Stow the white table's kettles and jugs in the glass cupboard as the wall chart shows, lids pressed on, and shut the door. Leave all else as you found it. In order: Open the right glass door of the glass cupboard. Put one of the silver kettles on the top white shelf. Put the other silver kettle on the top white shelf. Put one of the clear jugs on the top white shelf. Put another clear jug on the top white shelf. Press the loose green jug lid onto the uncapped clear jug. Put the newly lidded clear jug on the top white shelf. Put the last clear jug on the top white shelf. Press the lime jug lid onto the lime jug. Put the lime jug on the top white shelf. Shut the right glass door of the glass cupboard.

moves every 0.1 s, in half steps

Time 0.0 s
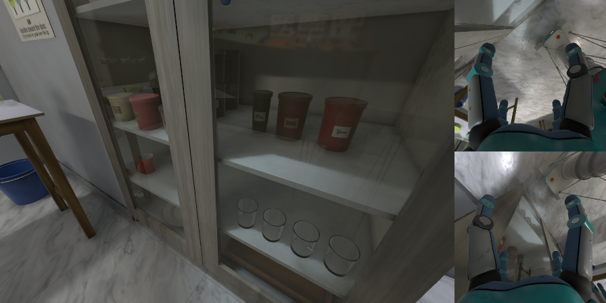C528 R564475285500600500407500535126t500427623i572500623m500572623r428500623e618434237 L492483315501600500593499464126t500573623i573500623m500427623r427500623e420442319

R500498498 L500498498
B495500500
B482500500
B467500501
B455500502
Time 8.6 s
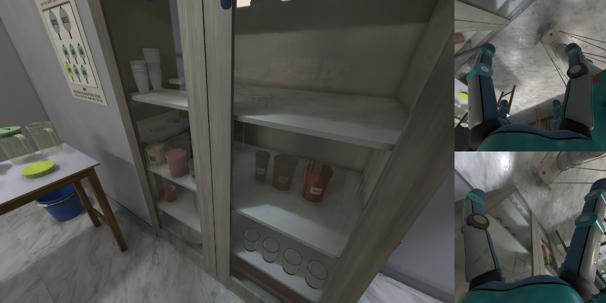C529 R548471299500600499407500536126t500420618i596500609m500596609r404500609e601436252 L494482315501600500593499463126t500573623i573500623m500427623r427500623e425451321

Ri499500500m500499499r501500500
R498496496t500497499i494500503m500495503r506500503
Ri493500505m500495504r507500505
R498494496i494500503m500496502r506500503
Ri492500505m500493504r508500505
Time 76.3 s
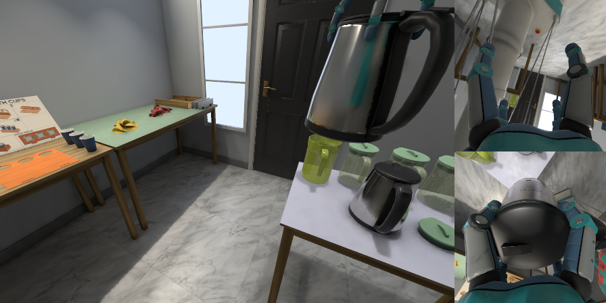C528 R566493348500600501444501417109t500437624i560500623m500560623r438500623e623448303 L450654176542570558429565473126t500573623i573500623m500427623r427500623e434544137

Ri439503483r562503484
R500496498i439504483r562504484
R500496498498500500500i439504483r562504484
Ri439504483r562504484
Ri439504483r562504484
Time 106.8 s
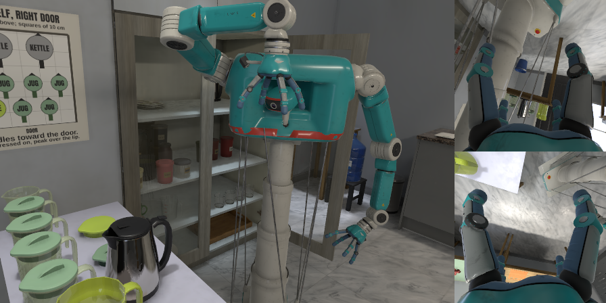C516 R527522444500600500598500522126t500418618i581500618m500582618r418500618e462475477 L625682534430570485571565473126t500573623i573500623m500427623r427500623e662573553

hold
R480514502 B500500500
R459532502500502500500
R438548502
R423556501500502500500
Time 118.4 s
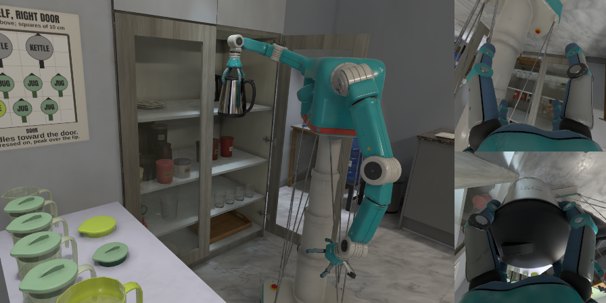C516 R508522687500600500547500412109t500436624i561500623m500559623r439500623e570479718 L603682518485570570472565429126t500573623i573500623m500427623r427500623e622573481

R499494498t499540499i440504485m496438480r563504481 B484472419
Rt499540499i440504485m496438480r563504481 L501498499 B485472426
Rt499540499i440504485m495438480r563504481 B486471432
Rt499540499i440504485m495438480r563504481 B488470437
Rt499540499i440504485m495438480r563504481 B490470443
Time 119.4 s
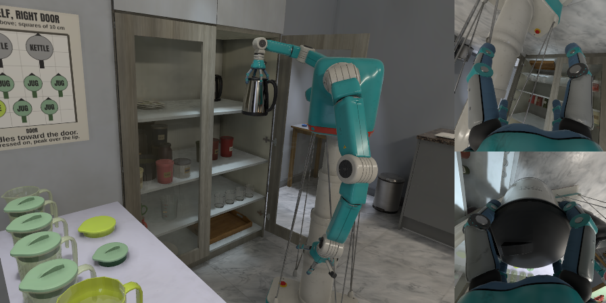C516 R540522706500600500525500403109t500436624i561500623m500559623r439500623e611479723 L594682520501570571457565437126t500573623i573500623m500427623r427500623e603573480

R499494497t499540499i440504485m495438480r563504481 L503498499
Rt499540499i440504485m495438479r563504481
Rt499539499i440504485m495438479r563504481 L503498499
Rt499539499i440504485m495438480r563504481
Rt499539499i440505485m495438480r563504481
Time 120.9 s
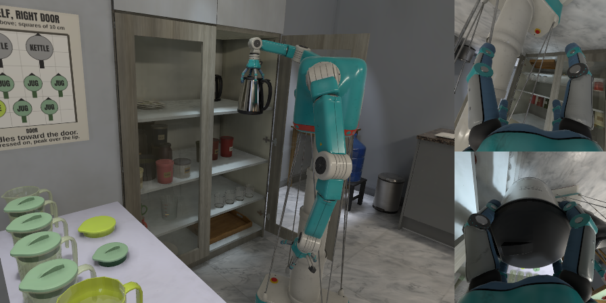C516 R534522715500600500520500402109t500436624i561500623m500559623r439500623e605480728 L579682527505570571454565440126t500573623i573500623m500427623r427500623e585573486

Rt499539499i441505486m495438480r563505481 B550500487
Rt499539499i441505486m495438480r563505481 B556500483
Rt499539499i441505486m494438479r563505481 B561499481
Rt499539499i441505486m494438479r563505481 B565499479
Rt499539499i441505486m494438480r563505481 B568499477
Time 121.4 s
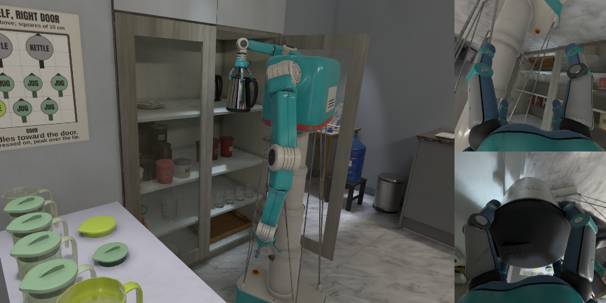C516 R515522737500600500511500401109t500436624i561500623m500559623r439500623e589480741 L541682545512570571448565444126t500573623i573500623m500427623r427500623e549573502

Rt499539499i441505486m494438480r563505481 B571498476
R502494501t499539499i441505486m494438479r563505481 B572498476
Rt499539499i441505486m494438479r563505481 B572498478
Rt499539499i441505486m494438479r563505481 B571498480
Rt499539499i441505486m494438480r563505481 B569497481
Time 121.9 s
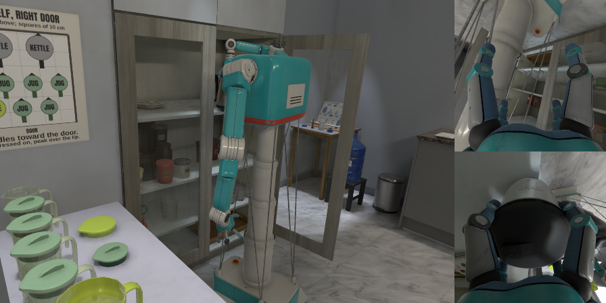C516 R498522764500600500499500400109t500436624i561500623m500559623r439500623e572479759 L501682570520570569442565451126t500573623i573500623m500427623r427500623e504573526

R501494498t499539499i441505486m494438479r563505481 B566497484
Rt499538499i442505486m494438479r563505481 B562497488
Rt499538499i442505486m494438479r563505481 B557497491
Rt499538499i442505486m494438479r563505481 B552496492
Rt499538499i442505486m494438479r563505481 B546496496
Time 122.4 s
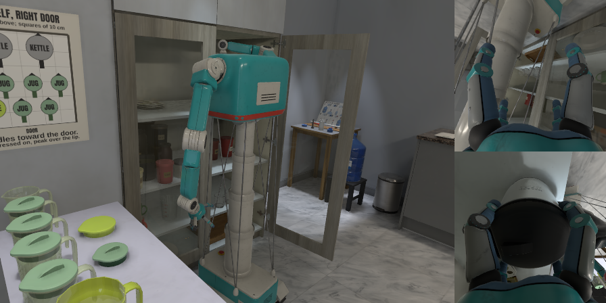C516 R486522787500600500489500401109t500436624i561500623m500559623r439500623e560480775 L470682594527570566437565457126t500573623i573500623m500427623r427500623e467573551

Rt499538499i442505486m494438479r563505481 B539496501
Rt499538499i442506486m494438479r563505481 B531495505
Rt499538499i442506486m494438479r563505481 B524495507
Rt499538499i442506486m494437479r563505481 B516495513
Rt499538499i442506486m494438479r563505481 B507495514
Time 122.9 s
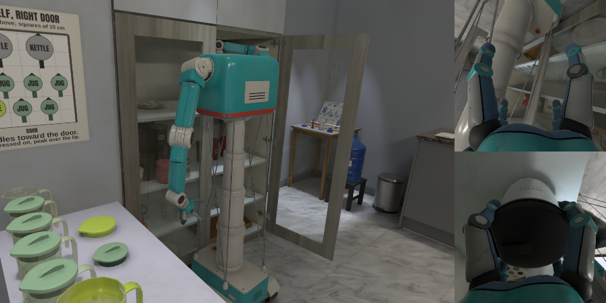C516 R480522797500600500486500401109t500436624i561500623m500559623r439500623e552479784 L459682604529570565436565459126t500573623i573500623m500427623r427500623e452573563

Rt499538499i442506486m494438479r563505481
Rt499538499i442506486m494438479r563505481
Rt499538499i442506487m494438479r563505481
Rt499538499i442506487m494438479r563505481
Rt499538499i442506487m494438479r563505481
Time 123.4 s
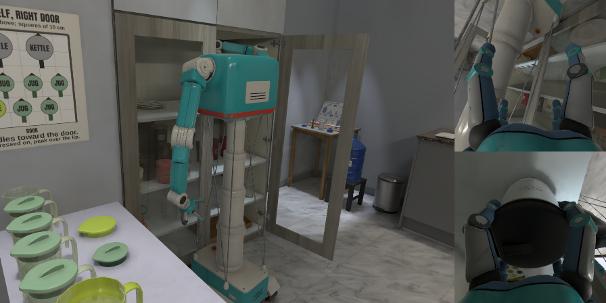C516 R478522796500600500488500401110t500436624i561500623m500559623r439500623e549479786 L460682604527570566437565457126t500573623i573500623m500427623r427500623e454573562

Rt499538499i442506487m494438479r563505481
Rt499538499i442506487m494438479r563505481
Rt499538499i442506487m493438479r563505481
Rt499538499i442506487m493438479r563505481
R500494500t499538499i442506487m493438479r563505481 B500500500
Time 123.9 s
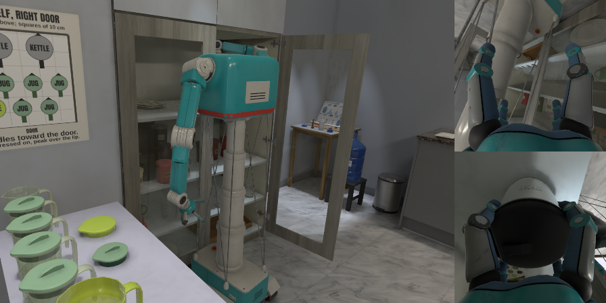C516 R478522796500600500488500401110t500436624i561500623m500559623r439500623e549479786 L460682604527570566437565457126t500573623i573500623m500427623r427500623e454573562

R496492518500498500500t499538499i442506487m493438479r563505481
R488490540500496500500t499538499i443506487m493438479r563506481
R474492560500494500500t499538499i443506487m493438479r563506481
R461494571500494498500t499538499i443506487m493437479r563506481
R450498573t499538499i443506487m493437479r563506481
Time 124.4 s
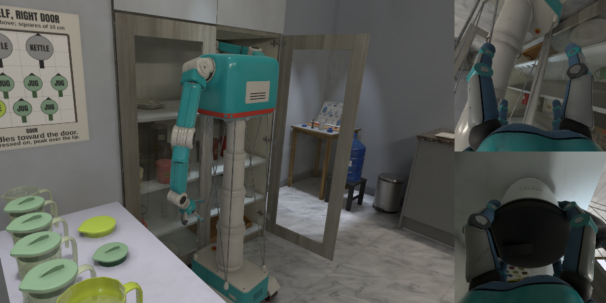C516 R472521808500600500492500400109t500436624i561500623m500559623r439500623e541481785 L460682604527570566437565457126t500573623i573500623m500427623r427500623e454573562

R445498567t499538499i443506487m493438479r563506481
R453500553500500500500t499538499i443506487m493438479r563506481
R464500539t499538499i443506487m493438479r563506481
R480504524t499537499i443506487m493438479r563506481
R491508510t499537499i443506487m493437479r563506481
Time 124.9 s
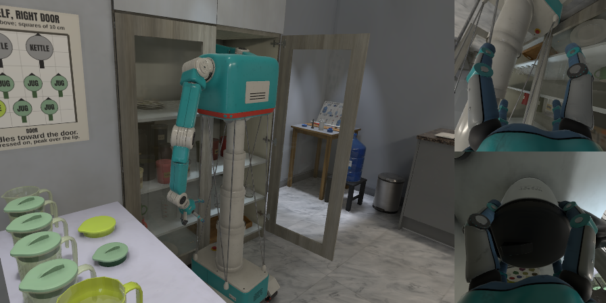C516 R461524822500600500492500400110t500436624i561500623m500559623r439500623e520484780 L460682604527570566437565457126t500573623i573500623m500427623r427500623e454573562

R500512502t499537499i443506487m493438479r563506481
R502512499t499537500i443506488m493437479r563506481
R502506499t499537500i443506488m493437479r563506481
Rt499537500i443506488m493437479r563506481
Rt499537499i443507487m493438479r563506480
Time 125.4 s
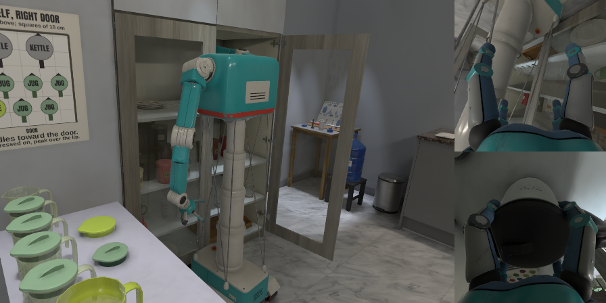C516 R461527822500600500492500400110t500436624i562500623m500559623r439500623e520485780 L460682604527570566437565457126t500573623i573500623m500427623r427500623e454573562

Rt499537500i443507488m493438479r563506481
R500494498t499537500i443507488m493438479r563506481
Rt499537500i443507488m493437479r562506482
Rt499537500i443507488m493437479r562506482
Rt499537500i443507488m493438479r563506481
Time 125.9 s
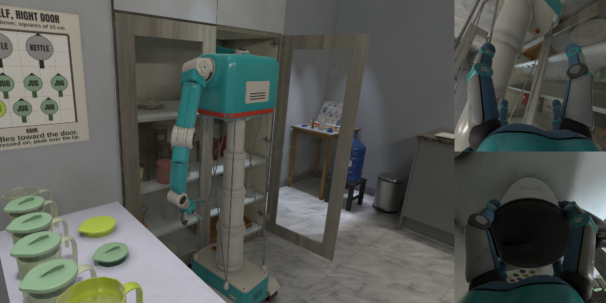C516 R461527822500600500492500400110t500436624i562500623m500559623r439500623e519485780 L460682604527570566437565457126t500573623i573500623m500427623r427500623e454573562

R502494499t499537500i443507488m493438480r563506481
Rt499537500i443507488m493438479r563506481
R500494498t499537500i444507488m493437479r562506482
Rt499537500i444507488m493437479r562506482
Rt499537500i444507488m492438479r563506481
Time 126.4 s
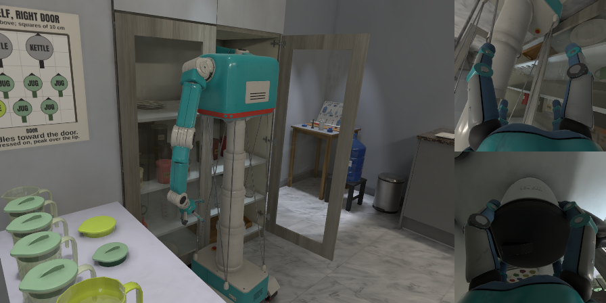C516 R461527822500600500492500400110t500436624i562500623m500559623r439500623e519485780 L460682604527570566437565457126t500573623i573500623m500427623r427500623e454573562

R500496498t499523502i464503498m495458494r542503495
Rt500504501i494501501m499493501r507501501
Rt500499500i501500500m500501500r499500500
Rt500498500i502500500m500502500r498500500
Rt500497500i503500500m500503500r497500500
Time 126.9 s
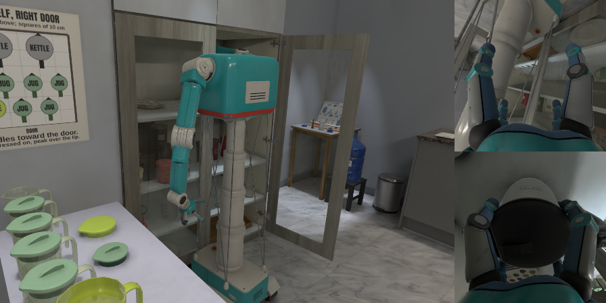C516 R461527822500600500492500400116t500433623i564500623m500562623r437500623e519485780 L460682604527570566437565457126t500573623i573500623m500427623r427500623e454573562

Rt500495500i505500500m500507500r494500500
Rt500489497i513500498m500516498r486500498
R502498499t500483492i516500495m500518495r484500495
Rt500485490i512500495
Rt500494496
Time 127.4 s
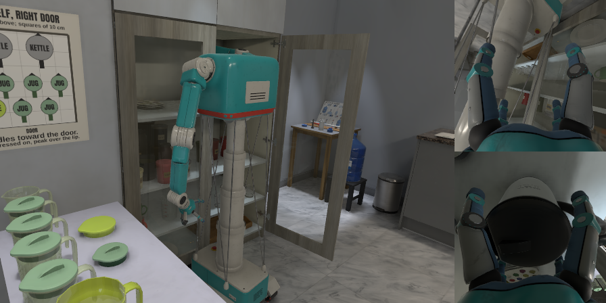C516 R461526822500600500492500400126t500414615i580500619m500580619r420500619e519485780 L460682604527570566437565457126t500573623i573500623m500427623r427500623e454573562

Rt500502500
Rt500504503m500501499
hold
hold
R502494499501500502500
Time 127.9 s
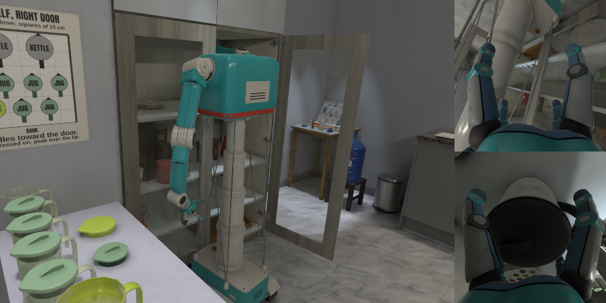C516 R461527822500600500492500400126t500418618i582500618m500581618r419500618e519485780 L460682604527570566437565457126t500573623i573500623m500427623r427500623e454573562

R503484495508500508500
R506476493514500511500
R508470492514500511500
R506470491513500513500
R507474489515500514500
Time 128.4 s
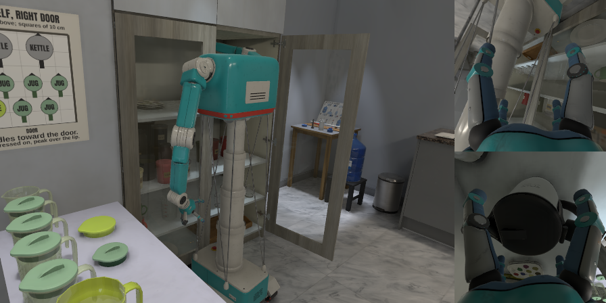C516 R462520821490599512491511401126t500418618i582500618m500582618r419500618e531483784 L460682604527570566437565457126t500573623i573500623m500427623r427500623e454573562

R514482485519500515500
R522490476522500520500
R528496470526500522500
R531498466527500523500
R529502466527498523500t500502501i498500501m500499501r501500501
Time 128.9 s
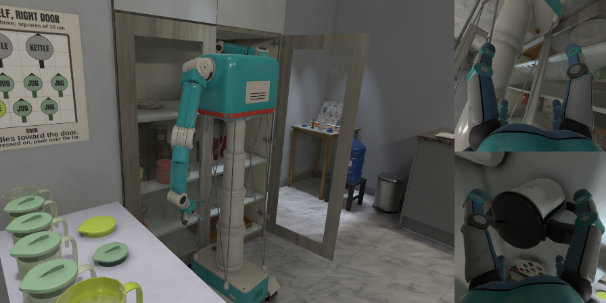C516 R468519815472590534487532406126t500418618i582500618m500582618r419500618e552482786 L460682604527570566437565457126t500573623i573500623m500427623r427500623e454573562

R524514467527498525500t500508504i489500505m500488505r511500505
R523524471527498525500t500502501i499500501m500498501r501500501
R523530473527500523500t500504502i497500502m500495503r504500503e560506491
R521534472527500523500t500508503i494500503m500493502r508500502
R519536472527498525500t500505502i492500503m500492503r509500503
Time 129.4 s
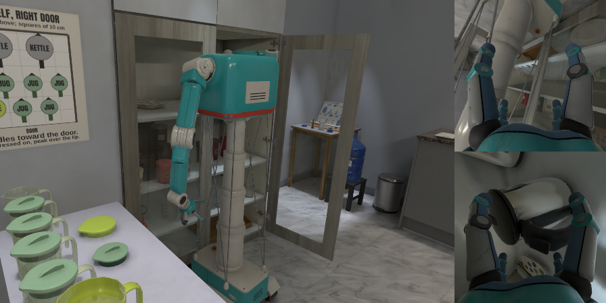C516 R473526808454570555478551417126t500426622i575500621m500573622r427500622e569484785 L460682604527570566437565457126t500573623i573500623m500427623r427500623e454573562

R518540477527498525500t500498500i501500500m500501500r501500501
R516544483527500525500t500503501i495500501m500496501r505500501
R511550488529500525500t500508501i493500500m500494500r506500500
R504556493529500523500t500512501i492500501m500493500r506500500
R501558496527500523500t500511500i494500500m500494500r505500500
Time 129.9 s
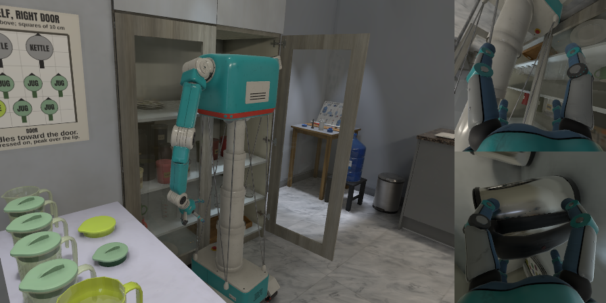C516 R476538805442545568467563430119t500434623i566500623m500566623r434500623e575494785 L460682604527570566437565457126t500573623i573500623m500427623r427500623e454573562

R500556500527500525500t500503500i494500500m500495500r505500500
R500550500526498522500t500506500i494500500m500494500r505500500
R495540503521498517500t500499500i494500500m500494500r505500500
R489526512514500511500t500501500i495500500m500495500r505500500
R480512522t500501500
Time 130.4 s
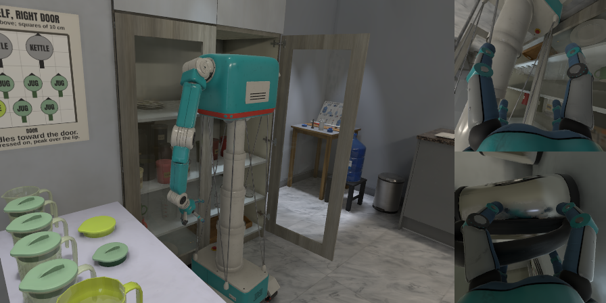C516 R475550806436521574456569443106t500439623i559500623m500559623r441500623e573510786 L460682604527570566437565457126t500573623i573500623m500427623r427500623e454573562

R470504530503500503500t500503500i499500500m500499500r502500500
R460498540t500503501i493500501m500493501r507500501e468504507
R450498546t500501500i501500500m500501500r499500500
R443498552
R442498554i505500500m500504500r496500500
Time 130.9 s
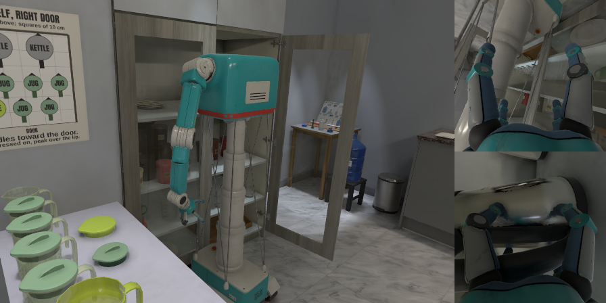C516 R462551818436518575455569444103t500441623i557500623m500557623r442500623e564512787 L460682604527570566437565457126t500573623i573500623m500427623r427500623e454573562

R444496555i503500500
R444498553t500499500i502500500m500502500r498500500
R443498552
R443498552i501500500m500502500
R443498552i501500500e441502498
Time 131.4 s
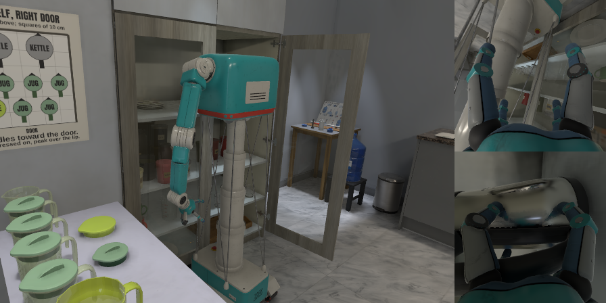C516 R447551832436518575455569444107t500439623i560500623m500560623r439500623e551516788 L460682604527570566437565457126t500573623i573500623m500427623r427500623e454573562

R444498553t500499501i502500500m500502500r499500500
R444498553
R447498549
R455498543m500501500
R468498532
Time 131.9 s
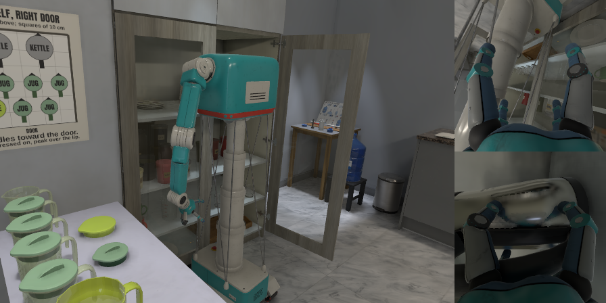C516 R433551845436518574455569444111t500437624i561500623m500561623r437500623e536517786 L460682604527570566437565457126t500573623i573500623m500427623r427500623e454573562

R484498515t500501500
Rr501500501
hold
hold
hold
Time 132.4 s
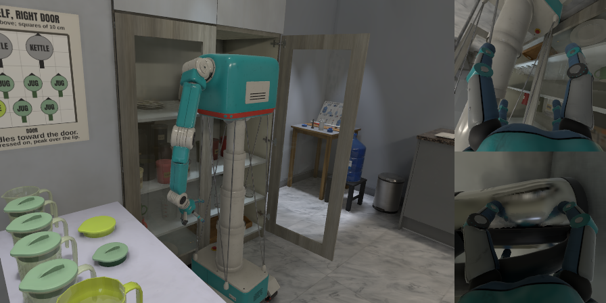C516 R432551846436518574455569444111t500438623i561500623m500562623r437500623e533518785 L460682604527570566437565457126t500573623i573500623m500427623r427500623e454573562

R516494483t500500499i502500500m500501500
R533490463499500498500t500498499i504500500m500503500r498500500
R550486446t500497500
R559482434t500496501i504500500m500504500r496500500
R564478431497500497500t500495501i504500500m500505500r495500500
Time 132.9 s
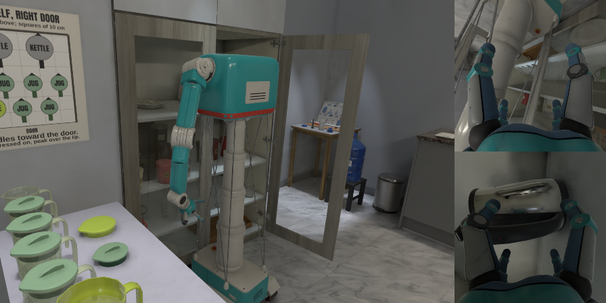C516 R443548833436520574456569443118t500434623i566500623m500565623r435500624e545515788 L460682604527570566437565457126t500573623i573500623m500427623r427500623e454573562

R567470434491500494500t500497500m500503500e568454508
R566462446486500489500t500490498i510500498m500510498r490500498e563442504
R560456456485500486500t500497500i503500500m500503500r497500500e555438503
R549462468486500489500t500490496i509500496m500510496r491500496e546446496
R536470480488500489500t500492495i508500495m500509495r491500495
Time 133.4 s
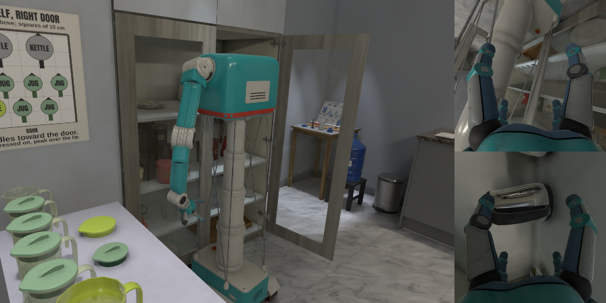C516 R459540821439535571462566435126t500425622i575500621m500575622r425500622e560501788 L460682604527570566437565457126t500573623i573500623m500427623r427500623e454573563

R519484490
Ri505500497m500505497
Rt500498499i503500499
R500498500
hold
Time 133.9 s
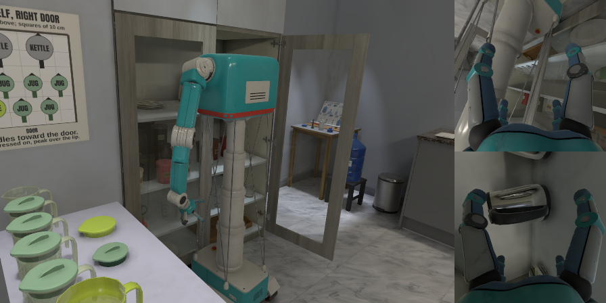C516 R460539820440537570464566434126t500418617i582500617m500581618r418500618e562498788 L460682604527570566437565457126t500573623i573500623m500427623r427500623e454573563

B496500501
B489500503
B482500507
B475500510
B467500513
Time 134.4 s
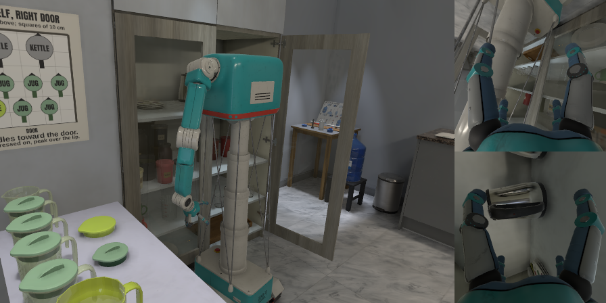C516 R464539814439537569465566433126t500418618i582500618m500582618r418500618e566498784 L468682597526570566438565456126t500573623i573500623m500427623r427500623e460573557

B460500516
B453500518
B447500520
R503496497 B442501523
B438501526
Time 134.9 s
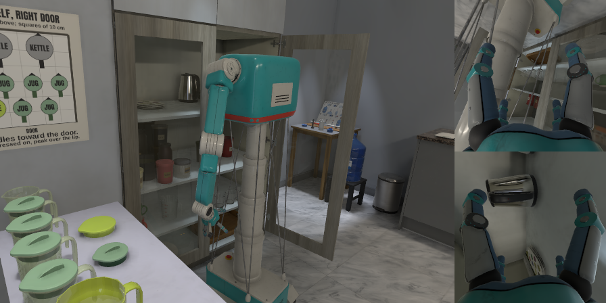C516 R475539796436537567468566432126t500418618i582500618m500582618r418500618e580498770 L489682580523570567440565454126t500573623i573500623m500427623r427500623e485573538

B434500530
B431500533
R501496498 B429500533
B428500536
B427499538
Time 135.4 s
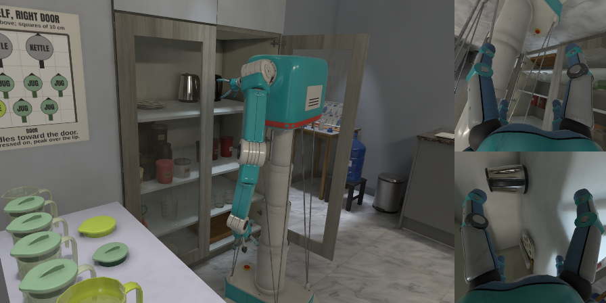C516 R494539770431537562472566430126t500418618i582500618m500582618r418500618e600498751 L523682555519570569443565450126t500573623i573500623m500427623r427500623e522573513

B427499539
B429498539
L500498500 B431498540
B434497538
B438497535
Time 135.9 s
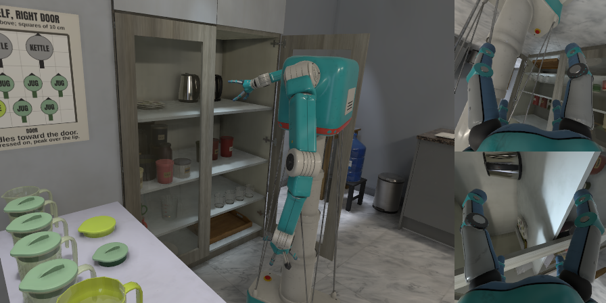C516 R514538740425537555479566428126t500418618i582500618m500582618r418500618e619498734 L563682529512570571448565444126t500573623i573500623m500427623r427500623e562573490

B443497532
B448497529
B453497526
B460497522
B467497518
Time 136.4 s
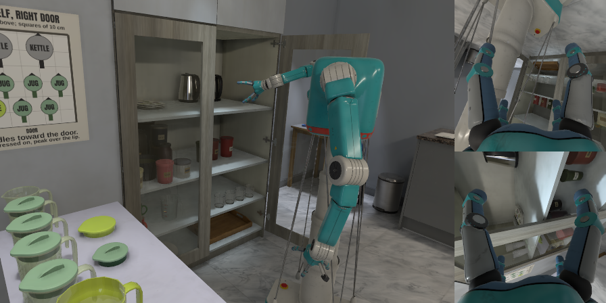C516 R526538722421537550484566426126t500418618i582500618m500582618r418500618e632498722 L590682515507570571452565441126t500573623i573500623m500427623r427500623e593573475

R499500502 B474497513
B482497508
B490497504
hold
L496498502 B501497503
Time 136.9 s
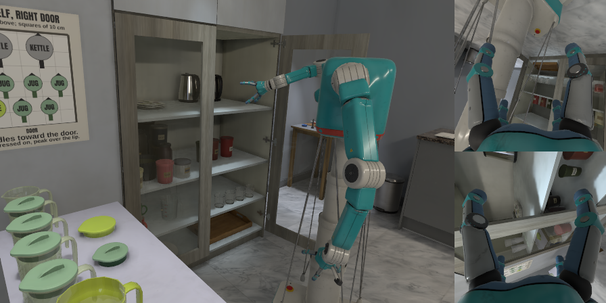C516 R529539717420537548486566426126t500418618i582500618m500582618r418500618e636498719 L597682512505570571454565440126t500573623i573500623m500427623r427500623e604573471

B504497508
B506497515
B508497522
B510498528
R498498499 B512499534
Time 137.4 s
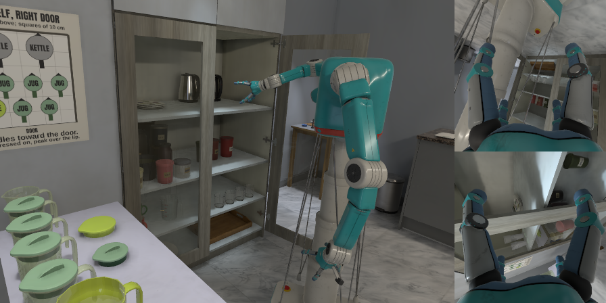C516 R518538713418537543490566425126t500418618i582500618m500582618r418500618e627498721 L597682512501570571457565437126t500573623i573500623m500427623r427500623e606573471

L500498500 B513499541
B515499547
B517500552
R498498499 B519501556
B521502562
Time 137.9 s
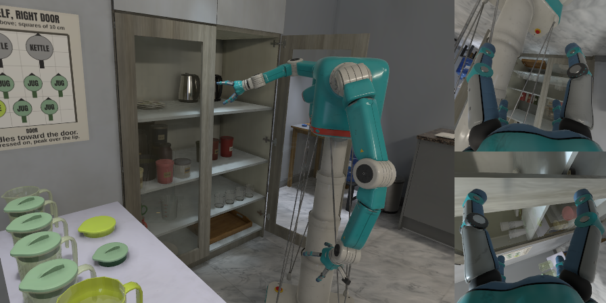C516 R490539698412537530502566425126t500418618i582500618m500582618r418500618e598498722 L599682511490570571467565431126t500573623i573500623m500427623r427500623e613573472

B522503566
B523504569
B525505569
B527507568
B528507567
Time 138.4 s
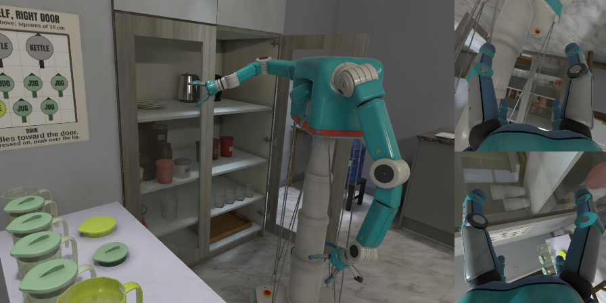C516 R454539667408537509519566427126t500418618i582500618m500582618r418500618e550498714 L604682510474570567484565426126t500573623i573500623m500427623r427500623e627573476

B529508567
B530509562
B531510560
B531511562
B531512565
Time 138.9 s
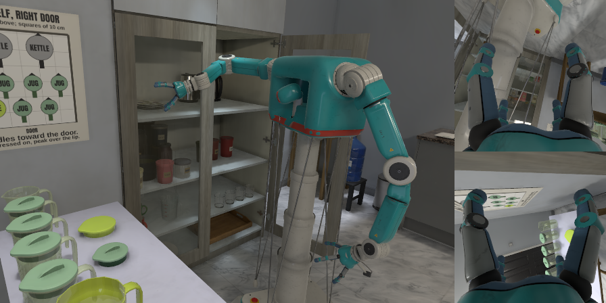C516 R416539611410537479542566437126t500418618i582500618m500582618r418500618e497498690 L608682511454570555509565424126t500573623i573500623m500427623r427500623e640573485

B531513567
B532515567
L502498498 B532516569
B532517570
R502498498 B531519571
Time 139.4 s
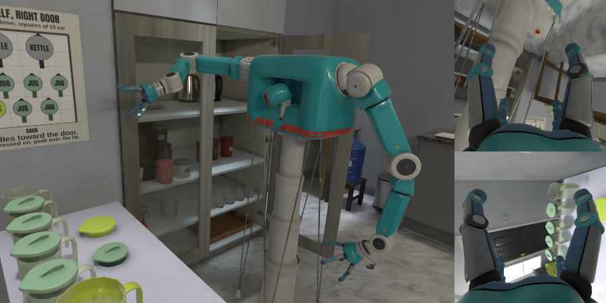C516 R397539548421537452559566453126t500418618i582500618m500582618r418500618e449498649 L611682513439570538532565431126t500573623i573500623m500427623r427500623e649573498

B531521569
B531522568
B531524568
B531525568
B531527566
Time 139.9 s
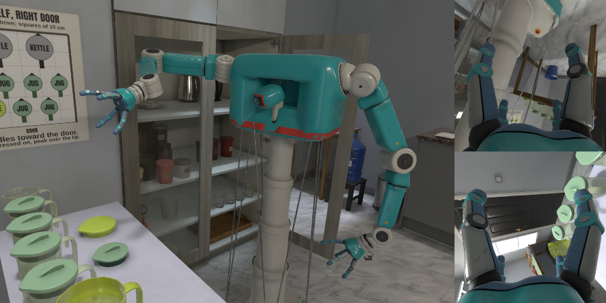C516 R399539482440537429571566474126t500418618i582500618m500582618r418500618e417498594 L613682516431570517552565444126t500573623i573500623m500427623r427500623e654573514

B532529564
B533530562
B534531561
B534532559
B534533556
